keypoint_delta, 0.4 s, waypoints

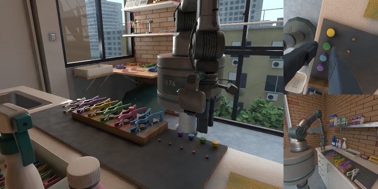R 180 275 540, 1 100 0, -62 0 -79, 30. Base. Camera 347, -1 28 96, 100 3 0

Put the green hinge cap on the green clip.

R501543501498501499499500499 B500500500
